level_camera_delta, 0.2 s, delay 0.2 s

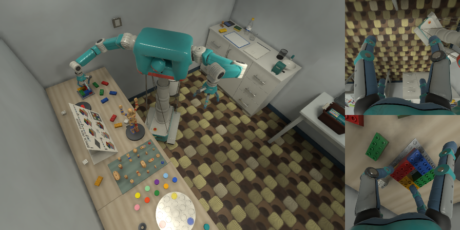R -734 1238 1100, 0 100 0, -75 0 -66, 51, tips 0 -33 123, 92 0 112, 0 32 123, -97 0 108. L 260 804 652, 0 100 0, -98 0 20, 126, tips 0 73 123, 73 0 123, 0 -73 123, -73 0 123. Base. Camera 1321, 6 84 54, 100 -7 0

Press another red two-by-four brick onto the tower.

R546483530500481500503t500499500i504500496m500502500r500500500 L499500500500500500500 B500500500
